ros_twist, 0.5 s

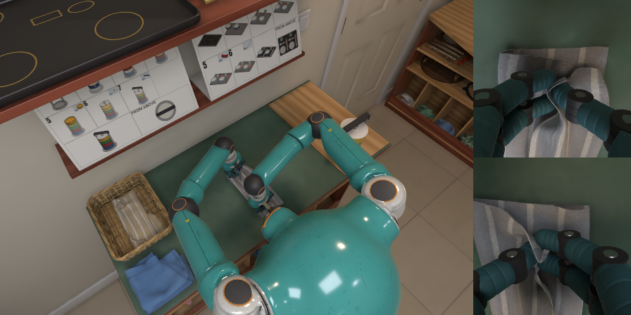R 326 -67 29, 2 -21 -98, -9 97 -21, 0, tips 0 -16 143, 12 -6 143, -12 -6 144. L 518 -69 29, 3 -22 -98, 10 -97 22, 0, tips 0 8 144, 12 -5 147, -12 -4 145. Base. Camera -70 280 1148, 48 -29 -83, -55 -84 -3

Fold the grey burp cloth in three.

right_twist: {linear: {x: 0.001, y: 0.002, z: 0.003}, angular: {x: 0.04, y: 0.00, z: 0.00}}
right_gripper: {position: 0.022}
right_thumb: {thumb_x: 0.000, thumb_y: -0.069, thumb_z: 0.030}
right_index: {index_x: 0.000, index_y: 0.097, index_z: 0.028}
right_middle: {middle_x: 0.000, middle_y: 0.097, middle_z: 0.028}
left_twist: {linear: {x: -0.001, y: 0.002, z: 0.003}, angular: {x: 0.05, y: 0.01, z: 0.00}}
left_gripper: {position: 0.021}
left_thumb: {thumb_x: 0.000, thumb_y: 0.093, thumb_z: 0.037}
left_index: {index_x: 0.000, index_y: -0.088, index_z: 0.027}
left_middle: {middle_x: 0.000, middle_y: -0.083, middle_z: 0.025}
cmd_vel: {linear: {x: 0.000, y: 0.000}, angular: {z: 0.000}}
